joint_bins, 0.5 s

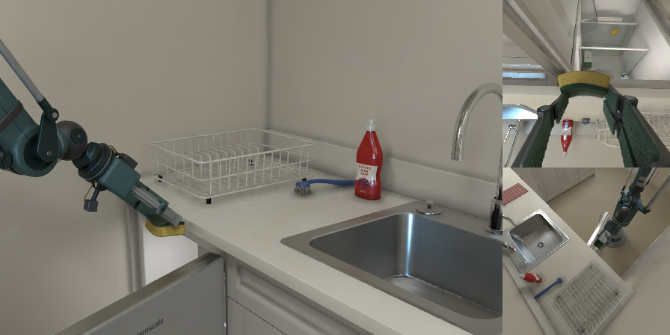R joints -20 11 145 -20 46 27, 752 188 950, 73 1 -68, -1 100 0, 73. Torso joints 72. Camera 127 -1011 1406, 58 78 -25, 80 -60 0

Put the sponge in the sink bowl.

166 118 98 167 125 76 112 128
